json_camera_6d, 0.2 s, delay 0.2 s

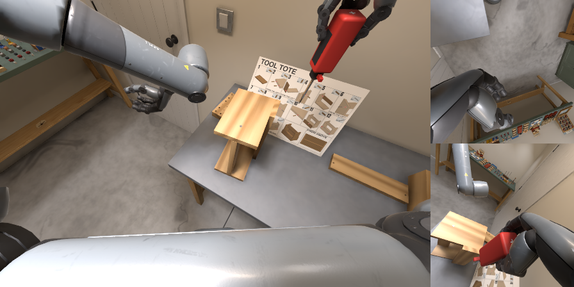R 243 -215 324, -1 53 84, -76 -55 34, 35, tips 7 20 122, 26 71 125, 6 72 124, -14 43 57. L -247 -138 497, -100 -5 3, 0 -52 -85, 40, tips 17 -19 124, 26 -75 125, 6 -75 124, -15 -76 121. Base. Head -2 58. Camera 655, 0 -53 -85
{"right": {"position": [0.243, -0.215, 0.324], "rotation": [-0.653, 0.638, -0.409, -0.758, -0.555, 0.344], "gripper": 0.035, "thumb": [0.007, 0.020, 0.122], "index": [0.026, 0.071, 0.125], "middle": [0.006, 0.072, 0.124], "ring": [-0.014, 0.043, 0.057]}, "left": {"position": [-0.247, -0.138, 0.497], "rotation": [-0.060, 0.851, -0.521, -0.004, -0.522, -0.853], "gripper": 0.040, "thumb": [0.017, -0.019, 0.124], "index": [0.026, -0.075, 0.125], "middle": [0.006, -0.075, 0.124], "ring": [-0.015, -0.076, 0.121]}, "base": [0.000, 0.000, 0.000], "head": [-0.043, 1.008]}

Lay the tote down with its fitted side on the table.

{"right": {"position": [0.320, -0.209, 0.381], "rotation": [-0.823, 0.478, -0.307, -0.568, -0.698, 0.436], "gripper": 0.020, "thumb": [0.016, 0.061, 0.107], "index": [0.024, 0.049, 0.117], "middle": [0.006, 0.052, 0.115], "ring": [-0.013, 0.043, 0.057]}, "left": {"position": [-0.247, -0.138, 0.497], "rotation": [-0.060, 0.852, -0.521, -0.003, -0.522, -0.853], "gripper": 0.040, "thumb": [0.017, -0.019, 0.124], "index": [0.026, -0.074, 0.125], "middle": [0.006, -0.075, 0.124], "ring": [-0.015, -0.076, 0.121]}, "base": [0.000, 0.000, 0.000], "head": [-0.043, 1.007]}
